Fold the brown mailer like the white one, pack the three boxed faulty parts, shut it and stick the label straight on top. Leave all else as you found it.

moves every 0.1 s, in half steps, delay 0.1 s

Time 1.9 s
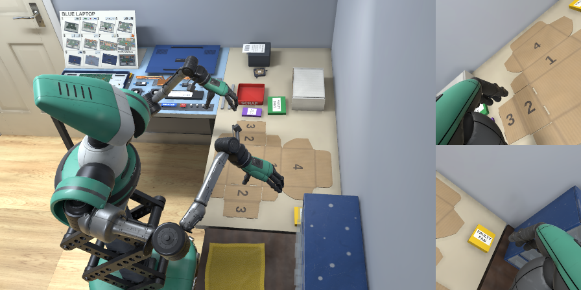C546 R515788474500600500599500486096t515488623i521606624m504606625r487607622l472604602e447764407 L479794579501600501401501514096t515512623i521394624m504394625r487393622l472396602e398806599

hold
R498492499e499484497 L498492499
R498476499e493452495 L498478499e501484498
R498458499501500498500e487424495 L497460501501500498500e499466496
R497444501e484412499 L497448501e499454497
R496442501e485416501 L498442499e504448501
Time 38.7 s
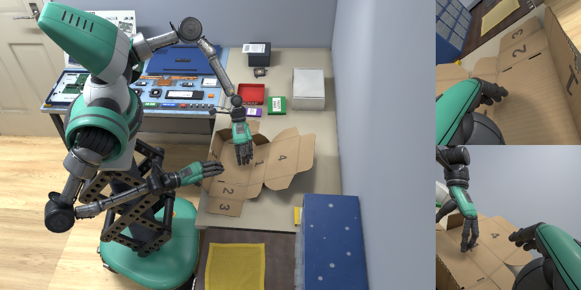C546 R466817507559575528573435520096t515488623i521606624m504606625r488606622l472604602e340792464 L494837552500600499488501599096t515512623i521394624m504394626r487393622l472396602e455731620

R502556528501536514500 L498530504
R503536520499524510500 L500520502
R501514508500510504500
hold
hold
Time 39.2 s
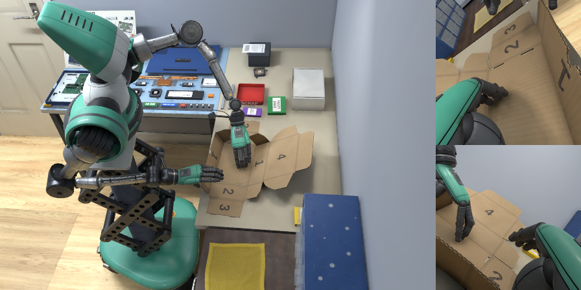C546 R466826511559579516580440504096t515488623i521606624m504606625r488606622l472604602e336793489 L494840553501600498489502599096t515512623i521394624m505392624r487393622l472396602e455733620

hold
hold
R504500500 Lm499501502
hold
R504500498 Lm498502502
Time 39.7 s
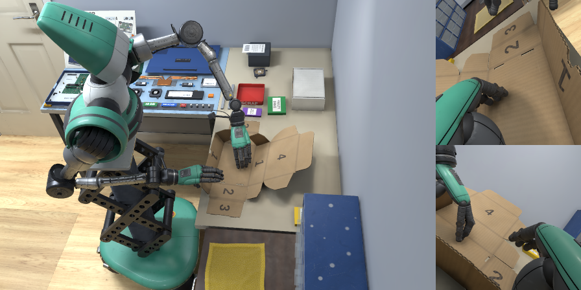C546 R466826511559579516580440504096t515488623i521606624m504606625r488606622l472604602e336793489 L494840552501600498489502599096t515512623i521394624m505393625r487393622l472396602e455733620

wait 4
R502500500 Lt500499500
hold
Lt500499500m499503502
Lt500498500
hold
Lt501497500
Lt501496501m499504502
hold
hold
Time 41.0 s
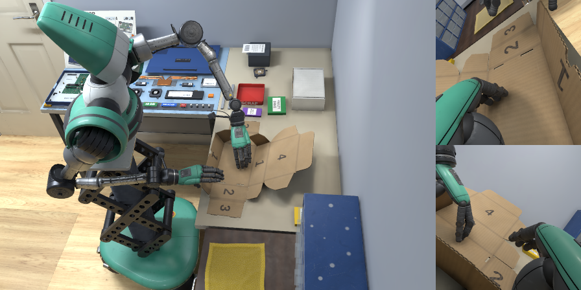C546 R466826511559579516580440504096t515488623i521606624m504606625r488606622l472604602e336793489 L494840552501600498489502599096t515510623i521394624m504392625r487393622l472396602e455733621

Lm499505502
hold
Lm500506502
hold
hold
Lm500507502
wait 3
Lm500508502
Lm500508501
hold
Re501502492
Re503504478 Lm500508502
Re504504466
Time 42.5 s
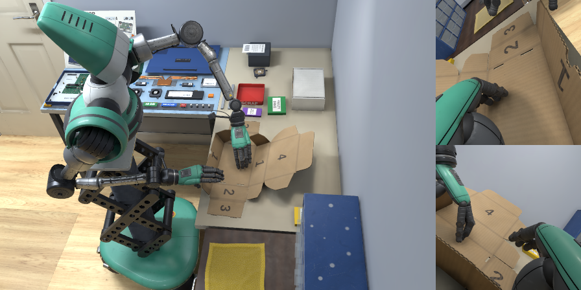C546 R467826511559579516580440504096t515488623i521606624m504606625r488606622l472604602e336794487 L494840552501600498489502599096t515510623i521394624m504392624r487393622l472396602e455733620

Re507504460 Lm500509503
R502502498e509504458 Lt501498501
Re509504458
R502500500500502500500e511502457
R504500500e515502455 Lt501499500m500509502
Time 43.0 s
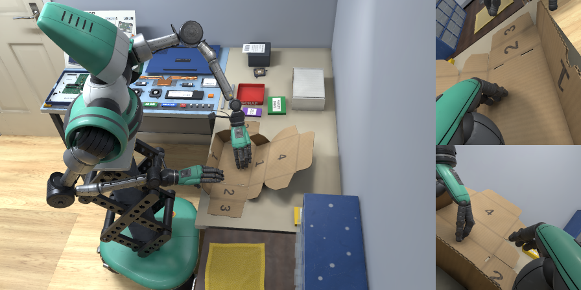C546 R467826511558579517580440504096t515488623i521606624m504606625r488606622l472604602e338795477 L494840552501600498489502599096t516509623i521394624m504393625r487393622l472396602e455733620

R516504499500506504500e524514475
R534512496499514508500e536528500 Lm500510502
R544506495500514506500e546532495
R547492493 Lt500499500
R542486495
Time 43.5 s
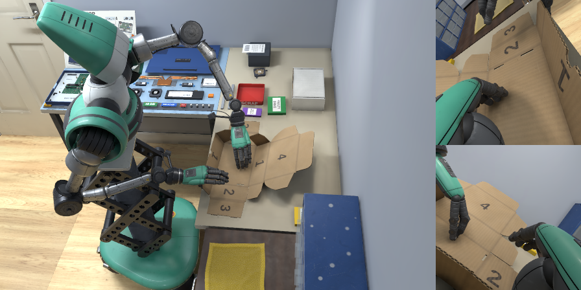C546 R473827510557581512582443498096t515488623i521606624m504606625r488606622l472604602e348800472 L494840552501600498489502599096t516509623i521394624m504393625r487393622l472396602e455733620

R540484503
R541484513
R545482521t501502501 Lm501509502
R540486529498502502500
R534490536496504502500t502503501e547522523
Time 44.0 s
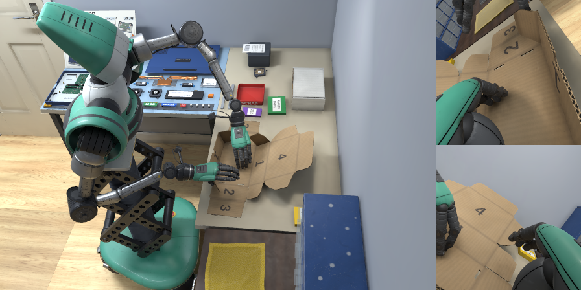C546 R484823513557582511582443498096t514486622i521606624m504606625r488606622l472604602e360806473 L494840552501600498488502599096t516509623i521394624m504394625r487393622l472396602e455733620

R529496542494504502500t503504501e547520521
R525500546492506503500e549518519
R517504547490506505500t503503501e545514521 Lt499498500
R507510547490506507500t502502501e541510519 Lm500508502
R497518544491506511500t502502500e535508512
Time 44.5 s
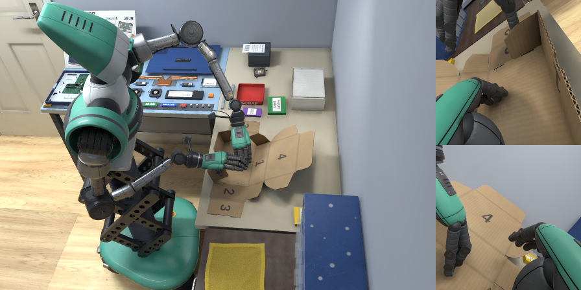C546 R489823523554584503584446498096t515489623i521606624m504606625r488606622l472604602e371810478 L494840552501600498488502599096t516509623i521394624m504394625r487393622l472396602e455733620

R491522540495506512500e532506506
R490520533497502510500t501502500e524504502
R490516525499500508500t501501500e518502497 Lm501507502
R495500516500498500500t501501501e517500485 Lm501507503
R500478506501498492500e511498479
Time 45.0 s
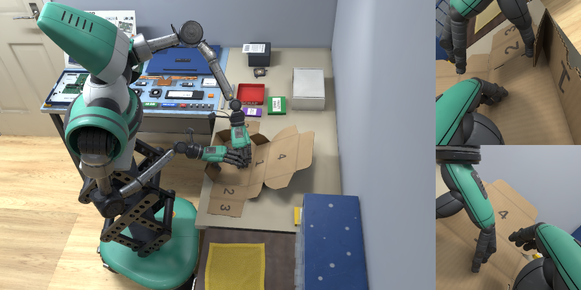C546 R487827532547588499588453498096t516493623i521606624m504606625r488606622l472604602e378811477 L494840552501600498488502599096t515509623i521394624m504394625r487393622l472396602e455733620

R506456500499494484500t501500500
R512444499499490478500t501499499 Lt500501501m500506502
R524442496501482480500t500499499 Lt500503501
R537446488503474486500 Lt500504500
R541454479503470490500t499497500
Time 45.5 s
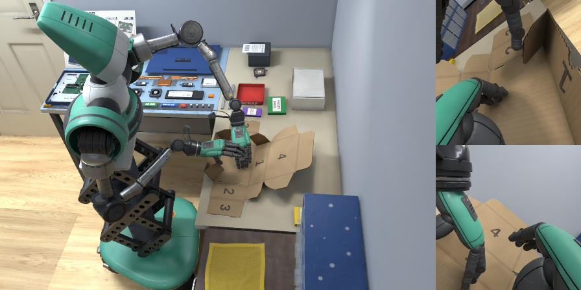C546 R491813531561579506579439508096t517492623i521606624m504606625r488606622l472604602e382810469 L494840552502600497488503599096t515511624i521394624m504395626r487393622l472396602e455733621

R540464470503468490500t499496500 Lt500502499m500505501
R537482450503468490500t499496500
R537498426505466490500 Lt500501499m500504501
R538508408507464488500e520418373
R540510400507464488500 Lm500504502
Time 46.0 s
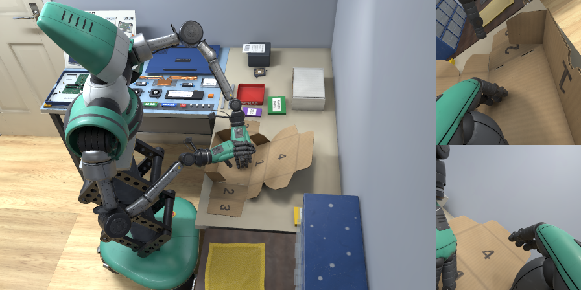C546 R500809520563574524569433526096t515488623i521606624m504606625r488606622l472604602e390797442 L494840552501600497488503599096t515513622i521394624m504395625r487393622l472396602e455733621

R540512400507464490500
R542516404507464490500 Lt500500501m500503502
R553538427504468492500 Lt500499501
R565564454504476494500
R566572476504482496500
